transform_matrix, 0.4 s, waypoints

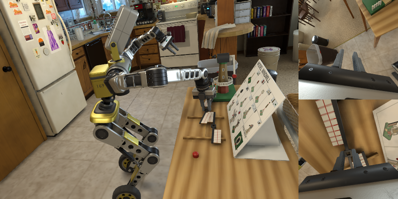R 518 -234 27, 11 -3 -99, 87 -49 11, 23. L 431 300 235, 65 0 -76, -63 -56 -53, 28. Base. Camera 291 -1251 624, -7 90 -43, 99 0 -16
right matrix: 0.485 0.867 0.111 0.518 0.874 -0.485 -0.025 -0.234 0.032 0.109 -0.993 0.027; gripper: 0.023
left matrix: 0.426 -0.634 0.645 0.431 -0.830 -0.558 -0.002 0.300 0.361 -0.535 -0.764 0.235; gripper: 0.028
base: 0.000 0.000 0.000

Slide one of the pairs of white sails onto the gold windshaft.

right matrix: 0.474 0.859 0.194 0.522 0.879 -0.475 -0.042 -0.222 0.056 0.190 -0.980 0.058; gripper: 0.012
left matrix: 0.425 -0.634 0.646 0.431 -0.829 -0.559 -0.002 0.300 0.362 -0.534 -0.764 0.235
